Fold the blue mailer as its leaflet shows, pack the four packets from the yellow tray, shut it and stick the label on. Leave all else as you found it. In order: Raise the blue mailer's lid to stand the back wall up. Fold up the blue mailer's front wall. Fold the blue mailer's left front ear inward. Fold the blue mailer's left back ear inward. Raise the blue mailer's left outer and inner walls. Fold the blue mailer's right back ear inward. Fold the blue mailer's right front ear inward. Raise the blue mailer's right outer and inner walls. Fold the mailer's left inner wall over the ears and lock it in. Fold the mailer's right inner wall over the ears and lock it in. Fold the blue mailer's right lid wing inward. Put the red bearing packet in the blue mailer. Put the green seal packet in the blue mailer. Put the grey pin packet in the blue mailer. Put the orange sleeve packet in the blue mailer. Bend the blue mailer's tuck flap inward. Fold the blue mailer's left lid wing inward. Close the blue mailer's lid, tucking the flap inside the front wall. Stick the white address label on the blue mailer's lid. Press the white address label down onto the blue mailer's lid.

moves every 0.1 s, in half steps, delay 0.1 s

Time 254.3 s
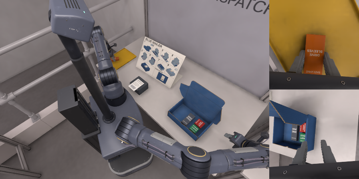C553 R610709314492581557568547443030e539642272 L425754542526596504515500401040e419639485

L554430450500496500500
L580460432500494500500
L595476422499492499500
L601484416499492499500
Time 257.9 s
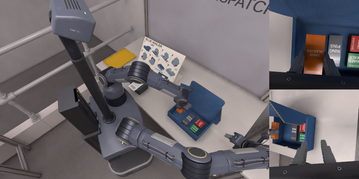C553 R610709314492581557568547443030e539642272 L565733376520597516562500422040e494626368

hold
hold
L499498501
L499510501
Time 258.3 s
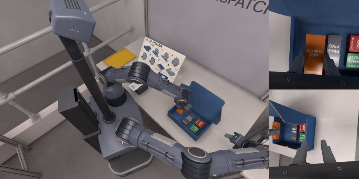C553 R610709314492581558568547443030e539642272 L565734375520597516562500422040e494626369

L499544501
L499570501
L499580501
L497570500
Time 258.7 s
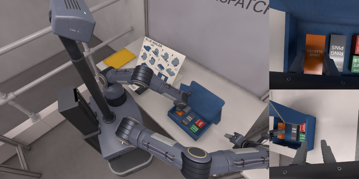C553 R610709314492581558568547443030e539642272 L566744375520597516562500422040e497631367

L496552501
L496530501500500500513
L497512500
hold
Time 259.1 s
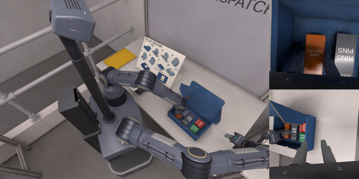C553 R610709314492581557568547443030e539642272 L565754376520597516562500422040e501638366

hold
hold
hold
hold
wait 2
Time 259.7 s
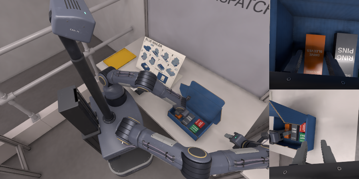C553 R610709314492581558568547443030e539642272 L565754375520597516562500422053e501639366

hold
L497498503
hold
L497498503
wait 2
R492490514497516520500 L499456501
R486484528495534540500 L499414501
